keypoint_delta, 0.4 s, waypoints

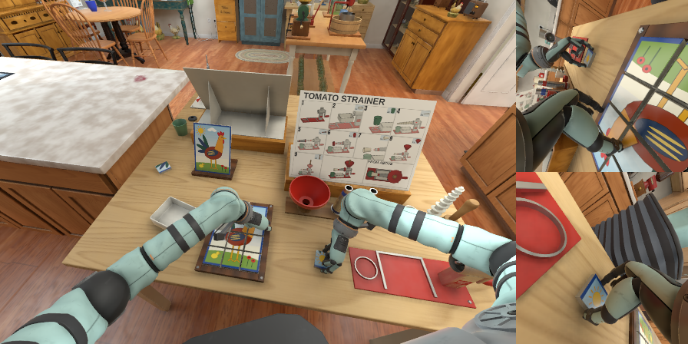R 207 630 239, -28 96 9, -31 0 -95, 31, tips 13 9 104, 13 69 105, 5 38 53. L 6 614 340, -4 93 38, -98 -11 16, 38, tips 13 -5 105, 13 -73 105, 5 -38 52. Base. Camera 644, 1 72 69, 100 -1 0

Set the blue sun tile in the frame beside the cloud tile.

R499500499497500487506500515t501511499i501488499m500500500 L499499500496499502507500499t500503500i500496500m500501508 B500501501
